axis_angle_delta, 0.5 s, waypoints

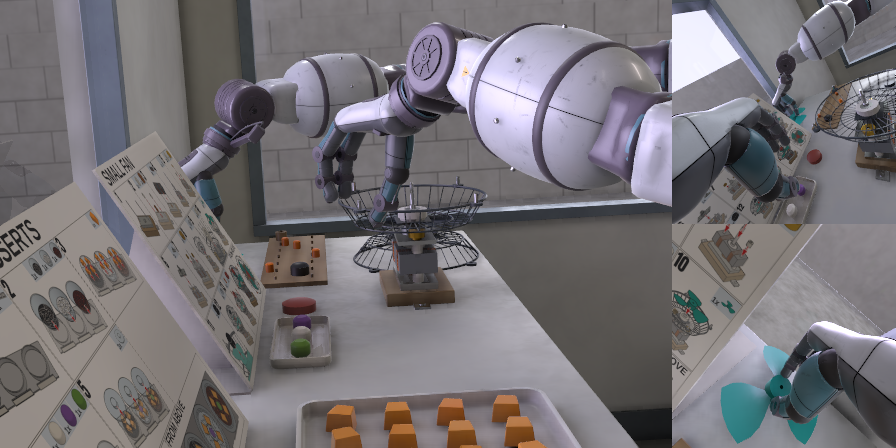R 1034 -186 64, 0 -1 -100, 95 31 0, 21, tips 22 27 154, 23 82 155, 9 55 79. L 740 113 183, 25 -24 -94, -67 66 -35, 54, tips 22 -21 153, 34 -95 155, 9 -95 155. Base. Camera 707 1263 386, 5 -98 -20, -100 -4 -5

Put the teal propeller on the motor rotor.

right position: 0.0 0.0 7.7; gripper: 0.6; thumb: 0.1 0.9 -0.1; index: 0.1 -0.8 -0.2; middle: 0.0 0.1 -0.1
left position: 0.0 0.0 0.0; thumb: 0.1 0.0 0.0; index: 0.0 0.0 0.0; middle: 0.0 0.0 0.0
base: 0.0 0.0 0.0
